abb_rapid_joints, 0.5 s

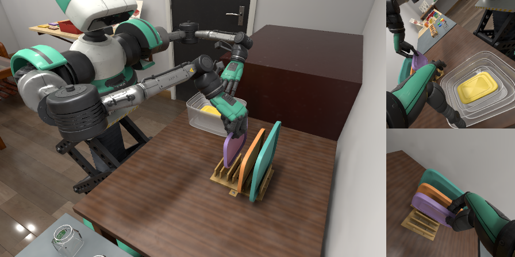R joints 107 23 -91 99 59 -82 79, 551 21 986, 4 0 -100, 100 1 4, 0, tips 14 38 123, 24 52 124, 5 51 124, -10 43 56, -22 42 51. L joints 72 83 -58 108 122 -81 -68, 411 299 954, 0 0 -100, 1 100 0, 96, tips 15 32 111, 21 -126 110, 4 -125 111, -14 -111 114, -29 -98 103. Torso joints 218. Base. Camera 740 -557 1427, -40 71 -58, 87 49 0
T_ROB_R: MoveAbsJ [106.8,22.5,-91.5,98.8,59.2,-81.7,78.6], vmax, fine, tool0;
T_ROB_R: g_MoveTo 0.0;
T_ROB_R: Set_thumb [14.0,38.3,123.4];
T_ROB_R: Set_index [23.5,51.8,124.1];
T_ROB_R: Set_middle [5.2,51.1,123.8];
T_ROB_R: Set_ring [-10.1,43.4,55.7];
T_ROB_R: Set_little [-21.9,42.3,50.9];
T_ROB_L: MoveAbsJ [71.7,82.9,-58.3,107.7,122.5,-80.7,-68.3], vmax, fine, tool0;
T_ROB_L: g_MoveTo 96.0;
T_ROB_L: Set_thumb [14.5,32.1,110.9];
T_ROB_L: Set_index [21.0,-126.3,109.9];
T_ROB_L: Set_middle [4.3,-125.0,111.5];
T_ROB_L: Set_ring [-13.9,-111.1,113.8];
T_ROB_L: Set_little [-29.5,-97.8,103.4];
Set_torso [217.5];
Set_base [0.0,0.0,0.0];

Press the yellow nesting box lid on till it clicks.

T_ROB_R: MoveAbsJ [105.4,23.8,-89.0,99.9,62.8,-83.1,82.6], vmax, fine, tool0;
T_ROB_R: Set_thumb [14.5,56.4,115.8];
T_ROB_R: Set_index [22.2,46.3,121.8];
T_ROB_R: Set_middle [5.3,44.4,120.2];
T_ROB_R: Set_ring [-10.4,42.8,55.8];
T_ROB_R: Set_little [-21.4,41.9,51.3];
T_ROB_L: MoveAbsJ [72.2,81.2,-57.7,110.2,121.3,-79.7,-64.1], vmax, fine, tool0;
T_ROB_L: Set_thumb [14.8,25.3,115.0];
T_ROB_L: Set_index [20.7,-117.8,116.8];
T_ROB_L: Set_middle [4.2,-120.1,116.4];
T_ROB_L: Set_ring [-12.2,-117.6,114.9];
T_ROB_L: Set_little [-28.3,-115.7,93.4];
Set_base [-0.1,-0.1,0.0];
